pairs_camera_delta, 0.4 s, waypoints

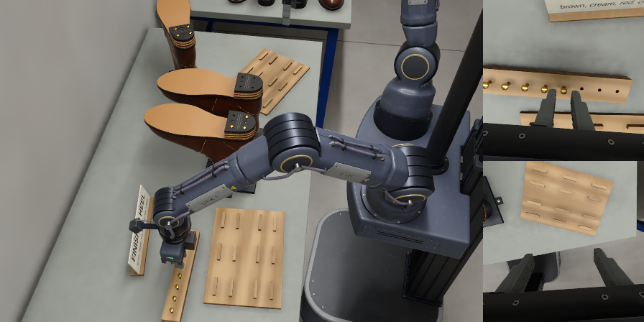R 142 -441 1521, 1 64 77, 27 -74 61, 82. L -150 240 1261, 1 64 77, 15 -76 63, 20. Base. Camera 1189, -1 -63 -77

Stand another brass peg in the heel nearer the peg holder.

R: position x=+0 y=+0 z=+0 rotation rx=-0.1 ry=+0.0 rz=-0.1 | L: position x=+1 y=+12 z=+16 rotation rx=+0.0 ry=+0.0 rz=+0.5 | base forward=+0 left=+0 turn_left=+0.0
